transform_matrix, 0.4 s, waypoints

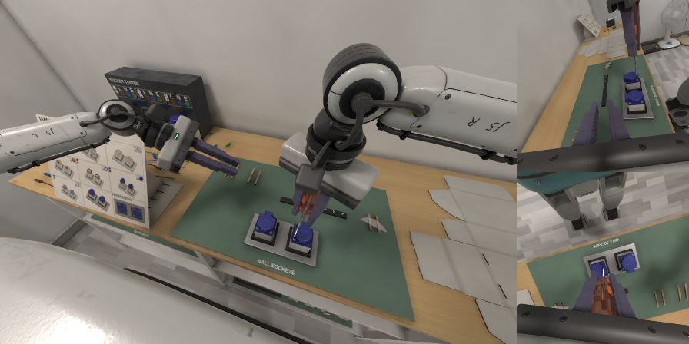R 347 -12 218, 0 0 -100, 41 91 0, 25. L 431 187 215, 26 -79 -55, -96 -18 -19, 20. Base. Camera 145 24 545, 64 21 -74, 31 -95 0
right matrix: -0.911 0.413 -0.001 0.347 0.413 0.911 0.003 -0.012 0.002 0.002 -1.000 0.218; gripper: 0.025
left matrix: -0.047 -0.965 0.259 0.431 -0.580 -0.185 -0.793 0.187 0.813 -0.188 -0.551 0.215; gripper: 0.020
base: 0.000 0.000 0.000

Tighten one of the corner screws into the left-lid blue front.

right matrix: -0.855 -0.519 0.000 0.347 -0.519 0.855 -0.002 -0.012 0.001 -0.001 -1.000 0.218; gripper: 0.000
